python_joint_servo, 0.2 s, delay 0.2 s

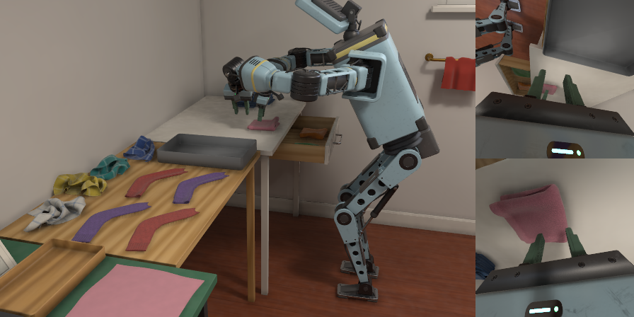R joints 114 10 -97 87 74 -90 76, 529 -25 853, 18 -18 -97, -2 98 -19, 43. L joints 123 66 -89 92 115 -84 -63, 516 346 980, 0 -42 -91, 100 1 -1, 36. Torso joints 393. Base. Camera -17 2142 1489, 28 -89 -36, -96 -29 -2
right.servo_j([1.989, 0.171, -1.690, 1.521, 1.294, -1.576, 1.332])
right.gripper.move(0.043)
left.servo_j([2.145, 1.152, -1.556, 1.611, 2.002, -1.465, -1.096])
left.gripper.move(0.036)
torso.move(0.393)
base.move(0.000, 0.000, 0.000)

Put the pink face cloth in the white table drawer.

right.servo_j([1.984, 0.140, -1.702, 1.493, 1.286, -1.589, 1.333])
left.servo_j([2.145, 1.152, -1.556, 1.610, 2.003, -1.465, -1.098])
